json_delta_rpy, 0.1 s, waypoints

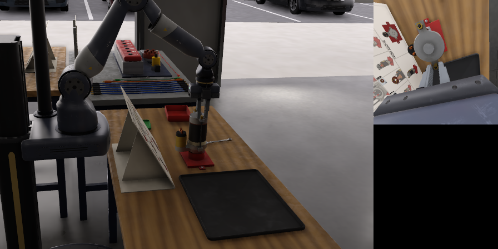R 524 -48 213, -1 0 -100, 100 -6 -1, 17. Base. Camera 40 -1538 783, 26 90 -36, 97 -26 4

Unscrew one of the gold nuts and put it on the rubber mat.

{"arm": {"position": {"x": 0.3, "y": 0.5, "z": 0.6}, "rotation": {"roll": -0.2, "pitch": -0.5, "yaw": -36.8}}, "base": {"forward": 0.3, "left": -0.6, "turn_left": 0.0}}
